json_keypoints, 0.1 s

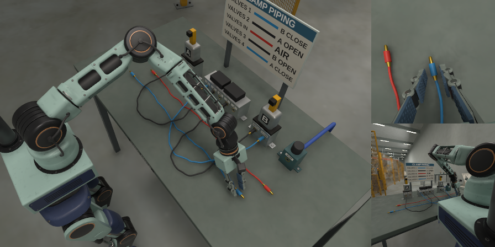R 485 -378 25, 0 -42 -91, -100 -1 0, 30. Base. Camera 79 -606 1008, 35 47 -81, 80 -59 0
{"arm": {"points": [485.3, -328.3, 133.7, 510.2, -378.0, 24.5, 460.7, -378.4, 24.6]}, "base": [0.0, 0.0, 0.000]}

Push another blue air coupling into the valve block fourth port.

{"arm": {"points": [484.7, -329.1, 131.7, 504.7, -378.8, 22.6, 465.2, -379.1, 22.6]}, "base": [0.1, 0.0, 0.000]}
